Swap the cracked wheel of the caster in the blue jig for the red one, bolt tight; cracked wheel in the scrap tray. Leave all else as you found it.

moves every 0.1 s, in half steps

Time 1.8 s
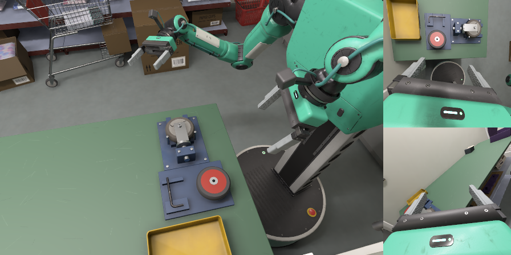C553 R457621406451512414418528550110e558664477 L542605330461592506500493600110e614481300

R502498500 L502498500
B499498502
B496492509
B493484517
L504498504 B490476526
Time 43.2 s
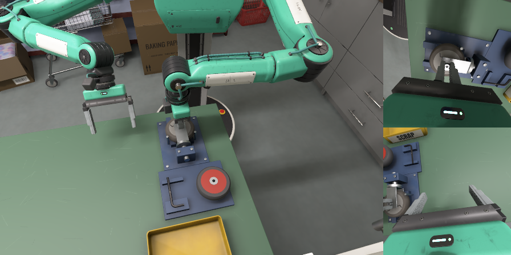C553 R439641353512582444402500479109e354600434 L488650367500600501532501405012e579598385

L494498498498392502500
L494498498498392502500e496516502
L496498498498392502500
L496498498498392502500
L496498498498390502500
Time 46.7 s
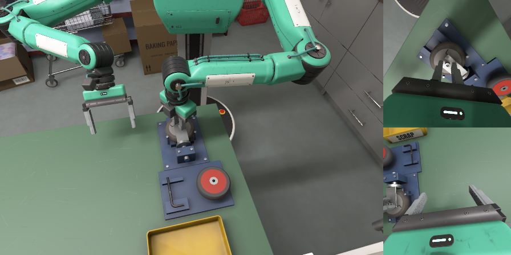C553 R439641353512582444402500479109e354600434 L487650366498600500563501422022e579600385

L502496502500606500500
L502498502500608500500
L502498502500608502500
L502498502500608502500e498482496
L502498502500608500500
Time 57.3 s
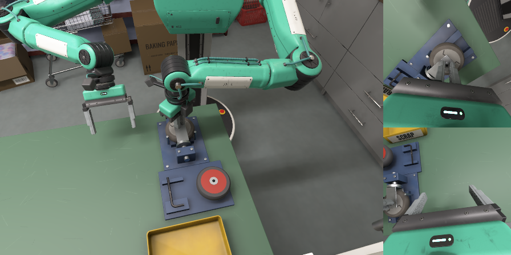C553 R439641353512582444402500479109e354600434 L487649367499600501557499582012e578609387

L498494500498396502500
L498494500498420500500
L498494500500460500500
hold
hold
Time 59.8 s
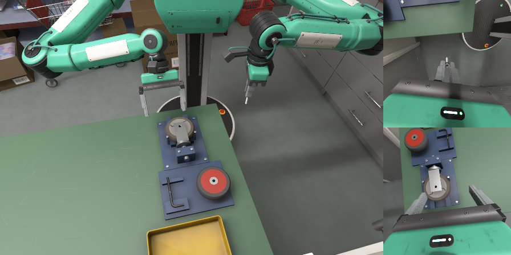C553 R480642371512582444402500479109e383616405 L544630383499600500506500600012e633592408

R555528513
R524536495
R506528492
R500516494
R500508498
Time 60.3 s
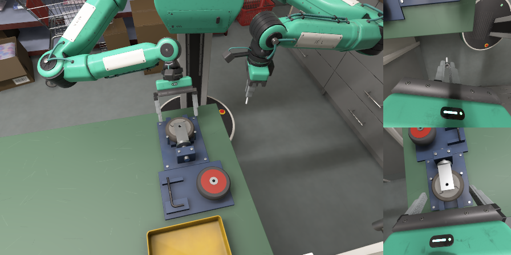C553 R488649371512582444402500479109e390621402 L544630383499600500506500600012e633592408

R500504500 L500498502
R500500500
hold
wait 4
R498500502
hold
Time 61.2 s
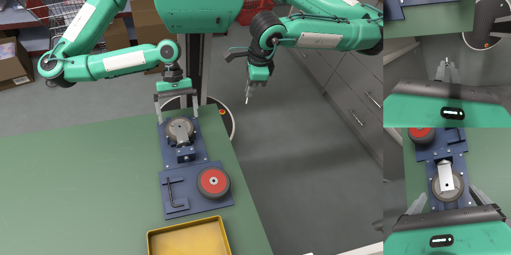C553 R488650371512582444402500479109e390621402 L544630383499600500506500600012e633592408

R498498502
hold
hold
R502512492
R503524484
R503526482
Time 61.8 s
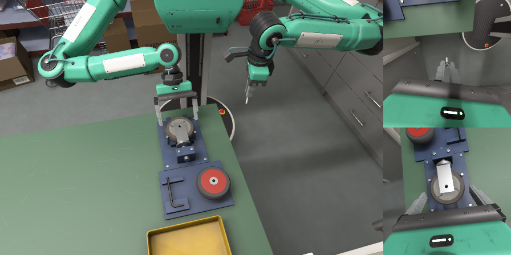C553 R488653369512582444402500479109e390622403 L544630383499600500506500600012e633592408

R503524484
R503520488
R501516490
R502512492
R502508496
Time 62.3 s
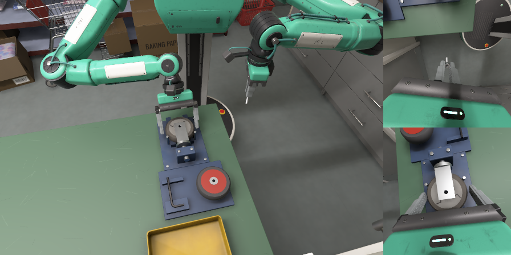C553 R489658365512582444402500479109e390624404 L544630383499600500506500600012e633592408

hold
R500500502
R500498502500500500460
R500498502500500500460
R500498502500500500460
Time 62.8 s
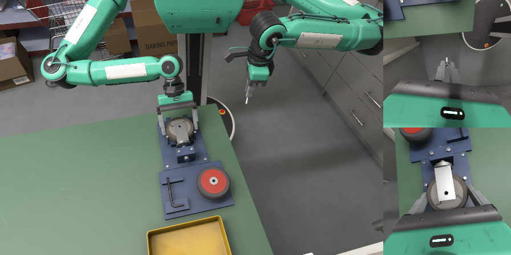C553 R489659365512582444402500479100e391624404 L544630383499600500506500600012e633592408

R498498502500500500490
R498498502500500500490
R498498502498500500490
hold
R500498500500500500500
hold
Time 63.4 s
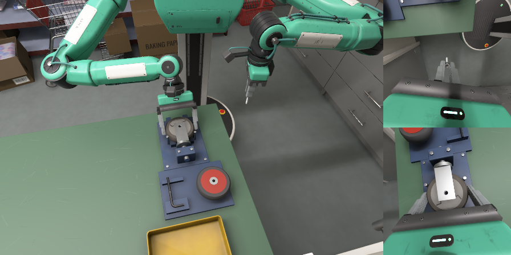C553 R489659365512582444402500479100e390624404 L544630383499600500506500600012e633592408

hold
hold
R497498512
R493498526
R488498545e488500507
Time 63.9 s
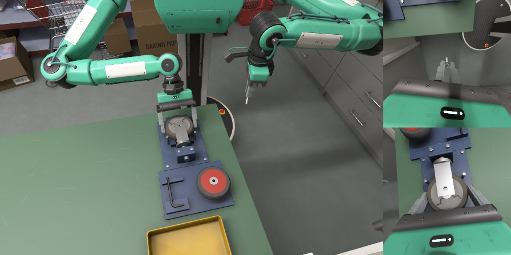C553 R488659368512582444402500479100e390625405 L544630383499600500506500600012e633592408

R485498559
R485496567
R487496565
R495490550
R502480534
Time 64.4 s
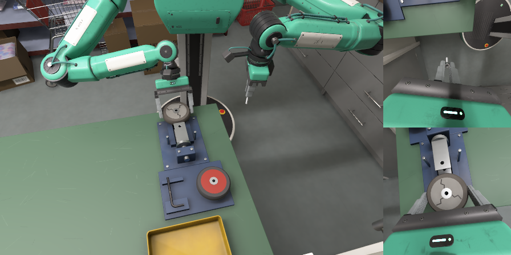C553 R486657383512582444402500479100e387627408 L544630383499600500506500600012e633592408

R519458521
R534440508e548470450
R544436490e553438431
R544446468e545424434
R537462438e528440457
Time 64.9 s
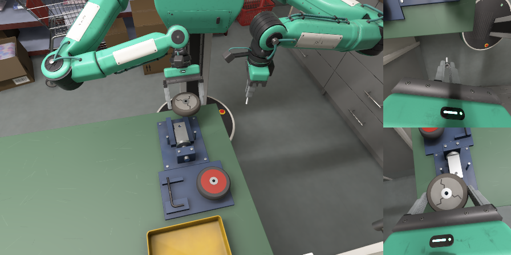C553 R495644380512582444402500479100e398617395 L544630383499600500506500600012e633592408

R528476412e513462477
R515486401e501476490
R507492398e498480494
R501494398
R499496396
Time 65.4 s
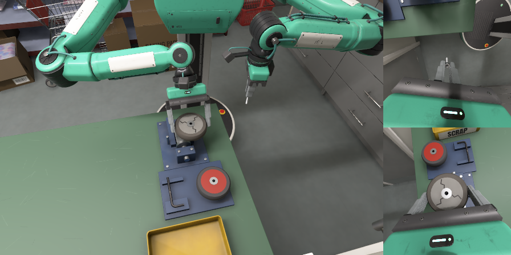C553 R498641352512582444402500479100e400609391 L544630383499600500506500600012e633592408

R497496394
R495496394
R495496394
R495498396e519486487
R495496396
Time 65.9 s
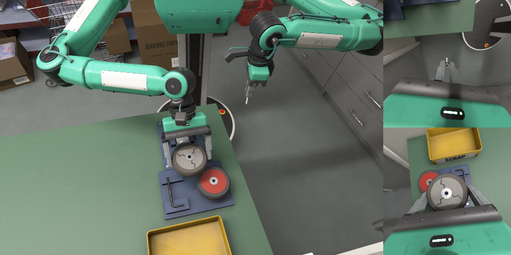C553 R497641323512582444402500479100e403606388 L544630383499600500506500600012e633592408

R495496396
R495498396
R495496396
R495496396
R495500398
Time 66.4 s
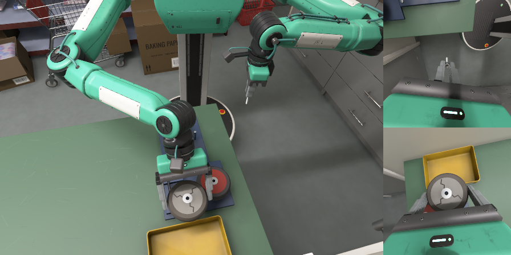C553 R496641295512582445402500479100e414602383 L544630383499600500506500600012e633592408

R495512402
R498524412
R501536436
R502538462
R501532482
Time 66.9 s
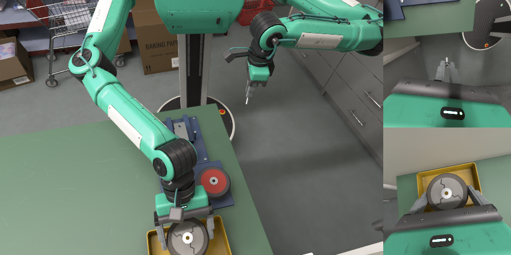C553 R496649276512582444402500479100e430602380 L544630383499600500506500600012e633592408

R500520492
R498510498
R498504500
hold
hold
hold
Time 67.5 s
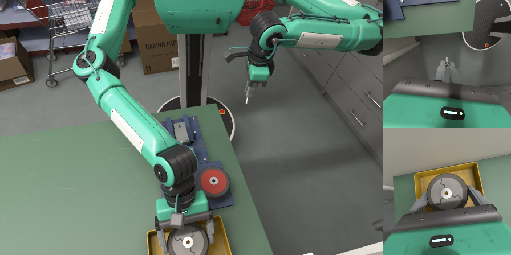C553 R497651275512582444402500479100e432603380 L544630383499600500506500600012e633592408

R502510496
R503524488
R505534488
R503536490
R502534496
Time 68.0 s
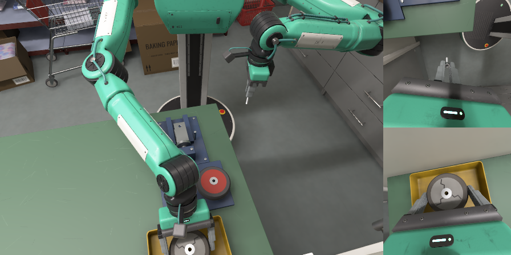C553 R498659272512582444402500479100e438606380 L544630383499600500506500600012e633592408

R498528502
R498518504
R498512504500500500510
R498506504
hold
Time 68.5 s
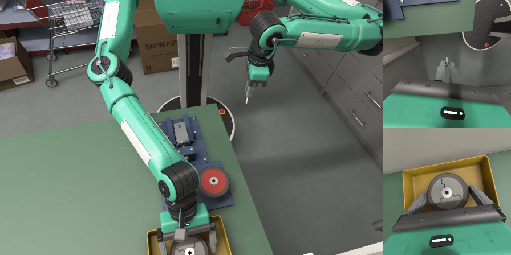C553 R498664272512582444402500479110e440608381 L544630383499600500506500600012e633592408

hold
R498498502
hold
hold
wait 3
R496496504
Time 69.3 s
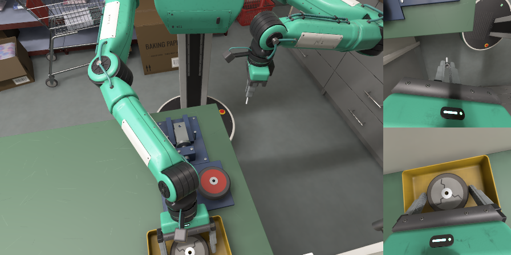C553 R498664272512582444402500479110e440608381 L544630383499600500506500600012e633592408

hold
hold
hold
R500478504
R498456506
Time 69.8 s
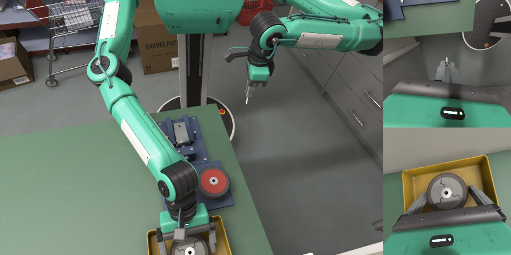C553 R498663272512582444402500479110e439607380 L544630383499600500506500600012e633592408

R495434516
R494422532
R499424554
R508438576
R519460593
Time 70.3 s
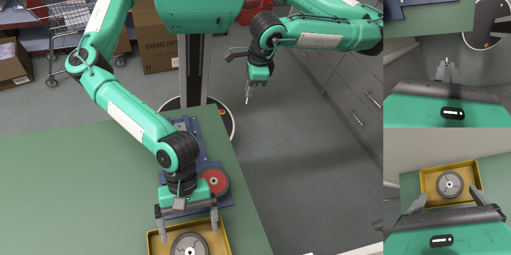C553 R498645283512582444402500479110e426602380 L544630383499600500506500600012e633592408

R525480601
R529490603
R531492603
R531494603
R531496603
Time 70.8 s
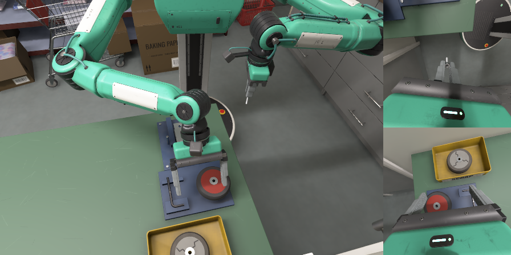C553 R506641309512582444402500479110e417604383 L544630383499600500506500600012e633592408

R531506595
R528518577
R520530541
R510534505e510512501
R504526494
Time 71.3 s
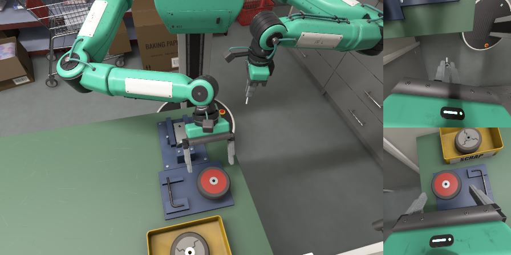C553 R513647324512582444402500479110e418608384 L544630383499600500506500600012e633592408

R502514494
R500508498
hold
R498500502
hold
hold
